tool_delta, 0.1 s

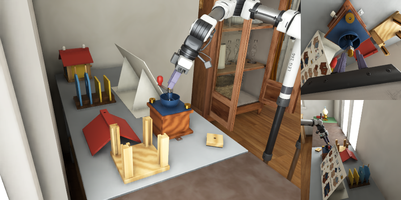R 81 323 846, -43 90 4, -9 0 -100, 30. Base. Camera 1288, 0 42 91, 100 0 0

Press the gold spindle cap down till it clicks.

R502500503500500500470 B500500500
